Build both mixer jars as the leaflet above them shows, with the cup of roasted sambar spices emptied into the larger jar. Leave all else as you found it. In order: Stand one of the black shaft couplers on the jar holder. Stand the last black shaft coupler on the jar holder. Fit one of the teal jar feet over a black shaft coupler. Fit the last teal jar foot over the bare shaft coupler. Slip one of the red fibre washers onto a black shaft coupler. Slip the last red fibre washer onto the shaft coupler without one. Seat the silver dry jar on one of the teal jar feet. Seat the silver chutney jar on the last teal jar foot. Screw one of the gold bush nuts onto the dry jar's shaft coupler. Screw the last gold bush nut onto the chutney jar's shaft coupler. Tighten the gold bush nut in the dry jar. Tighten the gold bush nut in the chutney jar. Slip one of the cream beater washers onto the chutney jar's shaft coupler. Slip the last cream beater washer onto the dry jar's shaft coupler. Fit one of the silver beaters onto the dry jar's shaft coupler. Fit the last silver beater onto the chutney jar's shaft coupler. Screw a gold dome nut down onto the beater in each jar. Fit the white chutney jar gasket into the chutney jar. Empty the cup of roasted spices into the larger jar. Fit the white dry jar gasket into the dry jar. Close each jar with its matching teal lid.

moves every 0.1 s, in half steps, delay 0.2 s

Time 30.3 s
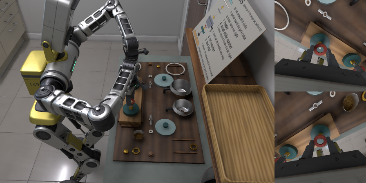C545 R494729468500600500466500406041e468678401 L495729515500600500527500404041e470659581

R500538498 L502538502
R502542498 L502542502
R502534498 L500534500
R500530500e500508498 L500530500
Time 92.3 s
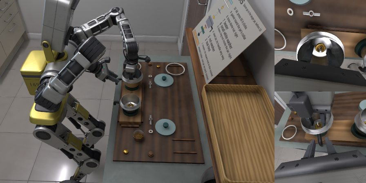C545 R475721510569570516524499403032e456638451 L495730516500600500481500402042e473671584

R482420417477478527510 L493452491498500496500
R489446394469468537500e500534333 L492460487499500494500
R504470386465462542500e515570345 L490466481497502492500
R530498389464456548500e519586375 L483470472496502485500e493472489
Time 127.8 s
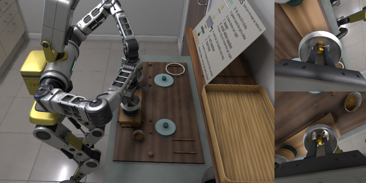C545 R494732468500600500447500415022e467670401 L495732515500600500442500582022e468654578

R500502500500620500500 L500504498500624500500
R500502500500620502500e495482505 L500504498498624500500e507524511
R500502500500622502500 L500504498498622502500
R500502500500622500500 L500504498498622500500
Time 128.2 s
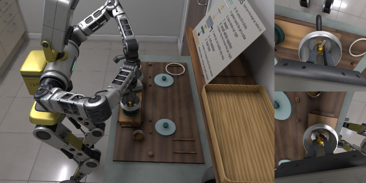C545 R494732468500600500400500498022e466666402 L495732515500600501537499593022e470659580

R500502500500620500500e493478505 L500504498500624500500
R500502500502620500500 L500504498500624500500
R500502500500622500500 L500504498500622502500e505520507
R500502500500622500500 L500504498498622502500
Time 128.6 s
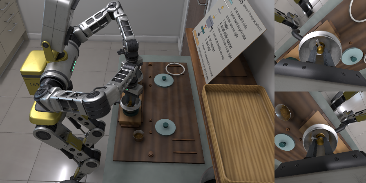C545 R494732468500600500435500576022e464662404 L495732515501600501595499530022e472664582

R500502500500622500500e493474511 L500504498498624502500
R500502500502622500500 L498504498500624502500
R500502500502620500500 L498504498500622500500e503514504
R500502500500620500500 L498504500498622500500
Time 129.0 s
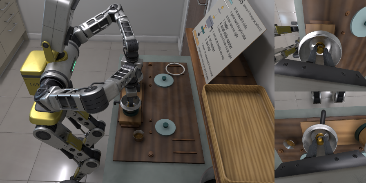C545 R494732468500600500508500600022e463657406 L495732515500600500589500454022e473668583

R500502500500622500500e490470519 L500504500498624502500
R500502500500622500500 L500504498500624502500
R500502500500620500500 L500504498500622500500
R502502500500620500500 L498504498500622500500e504514500
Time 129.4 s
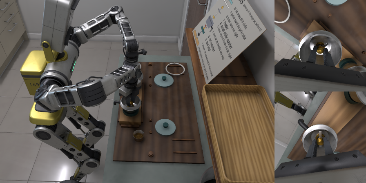C545 R494732468500600500582500557022e461651409 L495732515500600500521500402022e474672584

R502502500500614500500 L500504498500624500500
R502502500500572500500 L500504498500624500500
R502502500500528500500 L500504500498614502500e502514502
L500504500498574502500
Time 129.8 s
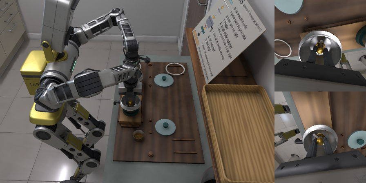C545 R494732468500600500597500476022e459646413 L495732515500600501429501429022e475675584

L498504500500530500500
hold
hold
R500502500500498498510 L500504500500500502510
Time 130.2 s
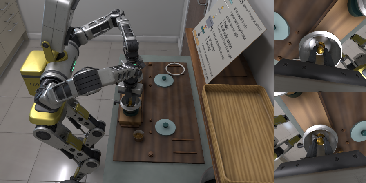C545 R494732468500600500596501473022e459646413 L495732515501600500410501456022e475675584

hold
hold
hold
L500500500500492500500
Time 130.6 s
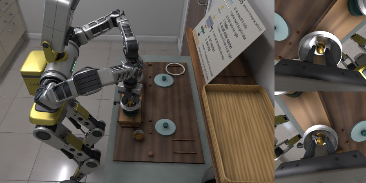C545 R494733468500600500596500473032e458646413 L495732515500600500410500455032e475676584

L500500500500452500500
R502500500500492500500 L500500500500406500500
R500500500500450500500 L500500500500384500500e496482500
R500500500500406500500 L500500500500380500500
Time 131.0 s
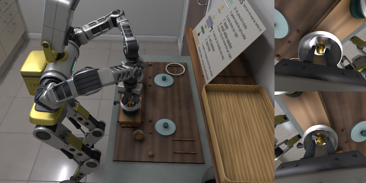C545 R494732468500600500597500476032e459646413 L495732515500600500431500428032e474675584

R500500500500384500500 L500500498500378500500
R502500500500380500500e512526483 L500500500500378500500
R500500500500380500500 L500498500500380500500
R500500500500380500500 L498500500500380500500
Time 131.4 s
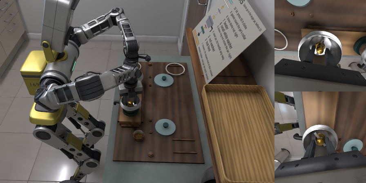C545 R494732468500600500587500550032e461651409 L495732515500600500512500401032e474672584

R500502500500378500500 L500502500500378500500e495480495
R500500500500378498500 L500500500500378500500
R500500500500380498500 L500498500500378500500
R500500500500380500500e507520491 L500500500500380500500
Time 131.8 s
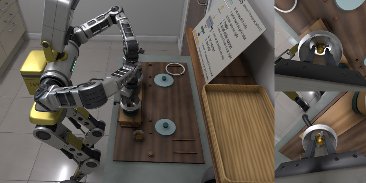C545 R494733468500600500527500596032e463658406 L495732515500600500578500437032e473668583

R500500500500378500500 L502500500500380500500
R500500500500378500500 L500500500500378500500e493476493
R498502500500380500500 L500500500500378500500
R500500500500380500500e505518495 L500498500500380500500
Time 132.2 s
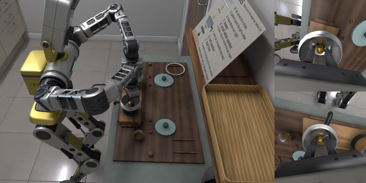C545 R494732468500600500442500582032e465662404 L495732515500600500598500521032e472664582

R500500500500378500500 L500498500500380500500
R500500500500378500500 L500500500500378500500
R500500500500380500500e505516495 L500500500500378500500e491474489
R500500500500380500500 L500500500500378500500
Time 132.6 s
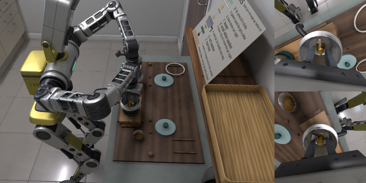C545 R494732468500600500400500496032e466667402 L495732515500600500536500593032e470660581

R500500500500378500500 L500500500500380500500
R500500500500378500500e504516498 L500500500500380500500
R500500500500380500500 L500500500500378500500e488468482
R500500500500380500500 L498500500500378500500
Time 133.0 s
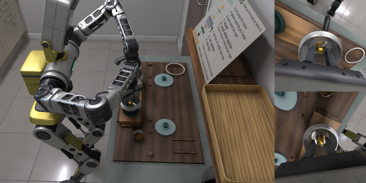C545 R494732468500600500431500427032e467670401 L495732515500600500460500592032e468655578

R500500500500378500500 L500500500500380502500
R500500500500378500500e502512498 L500500500500388502500
R500500500500380500500 L500498500500428500500
R500500500500388500468 L500498500500472500468
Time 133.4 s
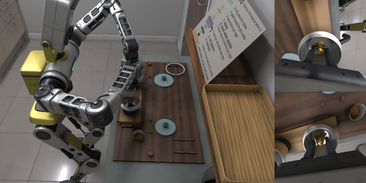C545 R494732468500600500524500403032e467674401 L495732515500600500402500518032e466648575

R500500500500428500500 L500500500
R500500500500472500500
R500500500
hold
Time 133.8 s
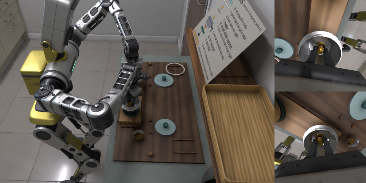C545 R494732468500600500570500429022e468676400 L495732515500600500400500506023e465648574

R500502500 L500502500
R500502500500508500500 L500504500
R500504500500550500500
R500504500500594500500e496486500 L500504500500508500500
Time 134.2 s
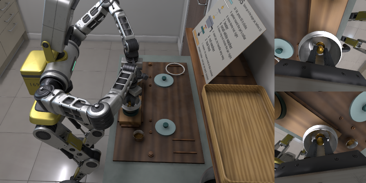C545 R494732468500600500566500425022e468676401 L495732515500600500400500506023e466648574

R500504500500616500500 L500504500500550500500
R502504500500622500500 L500504500500594500500
R502504500500622500500e498484504 L502504500500616500500e512526516
R500504500500622500500 L502504500500622500500
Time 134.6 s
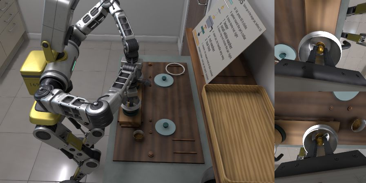C545 R494732468500600500500500400022e467673401 L495732515500600500408500539023e467650576

R500504500500622500500 L502504500500622498500
R500504500500622500500e496484502 L502504500498622500500
R500504500500624500500 L500504498498624500500
R500504500500624500500 L500504498498624500500
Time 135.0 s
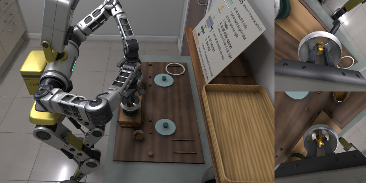C545 R494732468500600500423500437022e467670402 L495732515500600501471499596023e469656579

R500504500500622500500e495480505 L500504498498622500500e507524511
R500504500500622500500 L500504498498622502500
R500504500500622500500 L500504498498624502500
R500504500500622500500e495480505 L500504498498624502500e507522509
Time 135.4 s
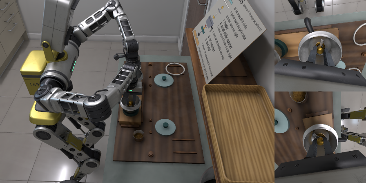C545 R494732468500600500405500531022e466666403 L495732515500600501565499576023e471661581

R500504500500622500500 L498504498498622502500
R500504500500622500500 L498504498498622502500
R500504500500622500500e493476509 L498504498498624502500
R500504500500622500500 L498504498500624502500
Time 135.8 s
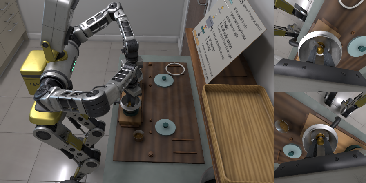C545 R494732468500600500454500589022e465662404 L495732515501600501600499509023e472666582

R500504500500622500500 L498504498500622502500e504514502
R500504500500622500500 L500504500500622502500
R500504500500622500500e490472515 L500504500500624502500
R500504500500622500500 L498504500500624502500
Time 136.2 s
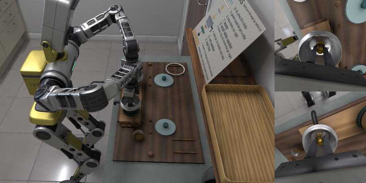C545 R494732468500600500539500592022e463657406 L495732515501600500570500428023e473669583

R500504500500622500500 L498504500500622500500
R500504500500624500500 L498504500500622500500e504514500
R500504500500624500500 L500504500502622500500
R500504500500614500500 L500504500502624500500
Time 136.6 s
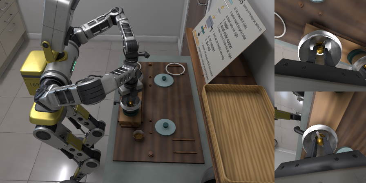C545 R494732468500600500596500528022e461651410 L495732515501600500489500401023e474673584

R500504500500572500500 L500504500500624502500e504516500
R500504500500528500500 L500504500500614502500
L500504500500572500500
L500504500500530500500
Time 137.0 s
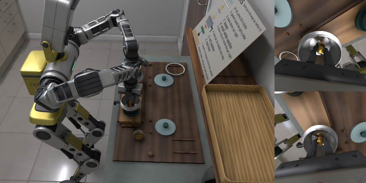C545 R494733468500600500597500474022e459647412 L495732515500600500417500444023e475676584

hold
hold
R500504500500500500510 L500504500500500500510
L500504500500500500509
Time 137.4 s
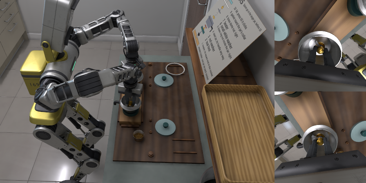C545 R494733468500600500596500474022e459647412 L495732515500600500410500456023e475676584

hold
hold
R500498500500494500500 L500500502500492500500
R500498500500456500500 L500500500500452500500
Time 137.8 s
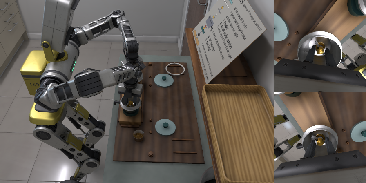C545 R494733468500600500597500474032e459647412 L495733515500600500411500455032e475676584

R500500500500414500500e508518487 L500500500500408500500e496486500
R500500500500392500500 L500498500500388500500
R500500502500388500500 L500498500500384500500
R502500500500390500500 L500500500500382500500e496484498
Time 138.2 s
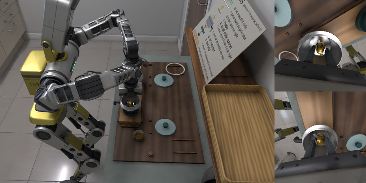C545 R494733468500600500597500525032e461650410 L495733515500600500447500415032e474674584

R502500500500390500500 L500500500500380500500
R500500500500388500500 L500500500500382500500
R498500500500388500500e506520487 L500500500500382500500
R500500500500390500500 L500500500500382500500
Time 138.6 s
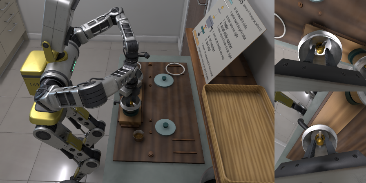C545 R494733468500600500548500588032e463656406 L495732515500600500530500405032e474672584

R500500500500390500500 L500498500500382500500e497482496
R500500500502388500500 L500500500500382500500
R500500500502388500500 L500500498500382500500e495478495
R500500500500390500500 L500500500500382500500
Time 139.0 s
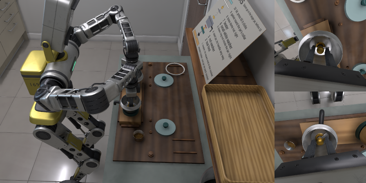C545 R494733468500600500460500592032e464661404 L495732515500600500596500471032e473668583

R500500500500390500500e504514497 L502498500500382500500
R500500500500388500500 L500500500500382500500
R500500500500396500468 L500500500500390500468
R500500500500434500500 L500500500500430500500e495484495
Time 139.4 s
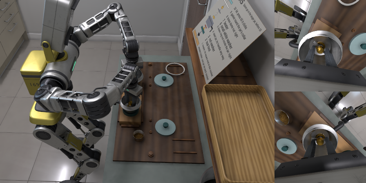C545 R494732468500600500410500543032e465665403 L495732515500600500590500544032e472664582

L500500500500474500500
R500500500500496500500
hold
R500502500 L498502500500500500500
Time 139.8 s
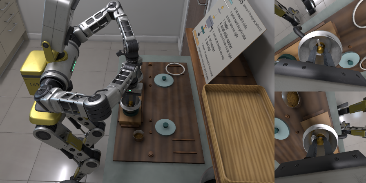C545 R494732468499600500401500515022e466667403 L495732515500600500572500570023e471662581

R500504500500508500500 L498504500500508500500
R500504500500544500500 L500504500500548500500
R500504500500586500500e496482503 L500504500500590502500
R500504500500606500500 L500504500500612500500
R500504500500610500500 L500504500500618500500
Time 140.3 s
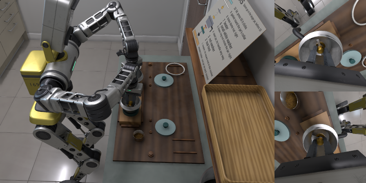C545 R494733468500600500411500545022e465665403 L495732515500600500590500543023e472664582

R500504500500612500500 L500504500500620500500
R500504500500612500500e493478509 L502504500500620500500e503516504
R500504500500612500500 L502504500500618500500
R500504500500612500500 L502504500500618500500
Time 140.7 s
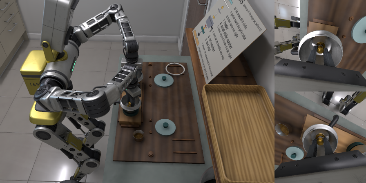C545 R494733468500600500460500592022e464661404 L495732515500600500595500470023e473668583

R500504500500612500500 L502504500500618500500
R500504500500612500500e492474515 L502504500500618500500e503514504
R500504502500610500500 L500504500500620500500
R500504500500612500500 L500504498500620500500
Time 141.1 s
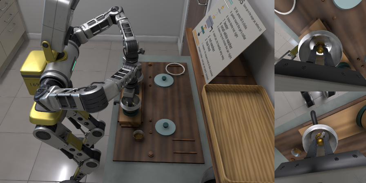C545 R494733468500600500539500592022e463656406 L495732515500600500540500409023e474671584

R500504500500612502500 L500504498500620502500
R500504500500614502500 L502502498498622502500e502512502
R500504500500614500500 L500502498498622500500
R502504500500608500500e489468525 L500502498500612500500
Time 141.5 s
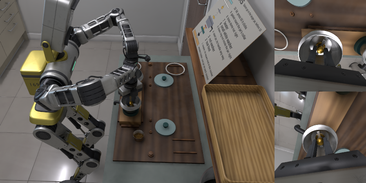C545 R494733468500600500593500537023e461651409 L495733515500600501458500409023e474674584

R502502500500570500500 L500502498500572500500
R500502500500528500500 L500502498500530500500
hold
L498502500500504500500
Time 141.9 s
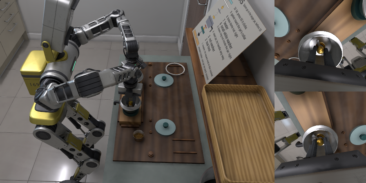C545 R494733468500600500598500478022e459647413 L495733515500600500413500451023e475676584

hold
R500502498500502500510 L498502500500502502510
L500502500500502502509
hold
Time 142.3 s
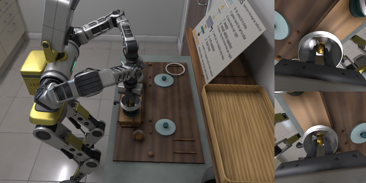C545 R494733468500600500597500477022e459647413 L495733515501600500412501453023e475676584

hold
R500496500 L500496500
R500480500500498500500 L500482500
R503460494500490496500 L500464502
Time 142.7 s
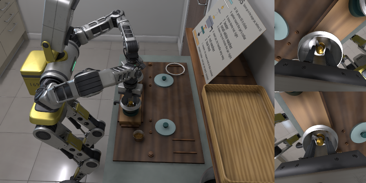C545 R494733468500600500597500477032e459647413 L495733515500600500411500454032e475676584

R509450475500462486500 L497444510500496500500
R515454456499432474500 L495430522500492500500
R519466440494412465500 L492440553500480500500
R522480434489402460540 L488466585500470500500e452490567
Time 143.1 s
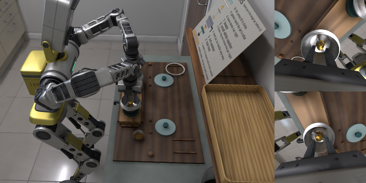C545 R495725464507600501600493495032e453645405 L495724517500600500412500452032e473672586

R524492432481400459500e453552408 L486504601500464500500e442508582
R524500432473400456500e453570408 L486536601500464500494e438526579
R523512430465404455500e450582413 L488558595502466500500
R522520432459406455500e445590423 L489568589502470500500
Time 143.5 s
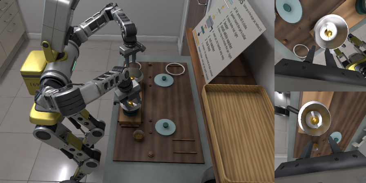C545 R500721450533594506573470562072e443655385 L492719534500600499425500434032e461673602

R522534434453412454500e442600431 L489572577500474502500
R520548436453422456500e438602444 L490574563500478500500
R516558450460444465500e452580464 L494568546502484500500
R510562467473464477500e468560480 L496558530502490500500
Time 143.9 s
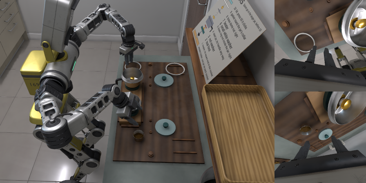C545 R505728435560579511501486599072e430675370 L490736554500600500442500418026e449682613

R506552485485480488500 L498544516500494500500
R503536494 L499532506
R500518498498500498500 L500516500
L500506500
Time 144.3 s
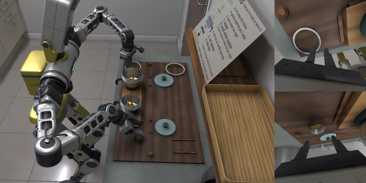C545 R506738430567574512482500598072e426684368 L489745558500600500446500416026e446686615

R500500500
hold
R500502500
R498516500 L500508500
